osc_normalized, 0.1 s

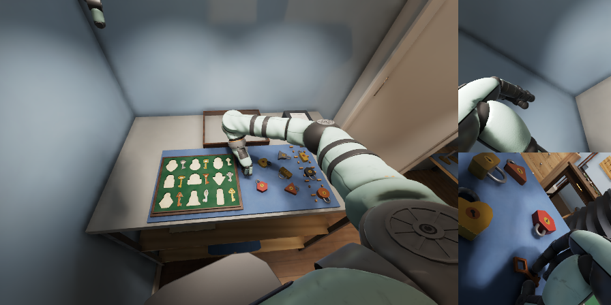R 437 -248 9, 0 0 -100, -100 -5 0, 6, tips 15 26 91, 15 53 92, 5 36 62. L 479 27 515, 13 15 -98, -98 -10 -15, 81, tips 13 10 103, 18 -89 104, 3 -90 105. Base. Head -22 45. Camera 110 -32 564, 60 -27 -76, -38 -93 3

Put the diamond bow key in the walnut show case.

[0.000, -0.001, 0.026, 0.000, 0.000, 0.000, 0.82, 0.000, -0.016, 0.000, -0.001, 0.010, -0.003, 0.000, 0.000, 0.000, 0.000, 0.000, 0.000, 0.000, 0.000, 0.000, -1.00, 0.000, 0.000, 0.000, 0.000, 0.000, 0.000, 0.000, 0.000, 0.000, 0.000, 0.000, 0.000, 0.000, 0.000]
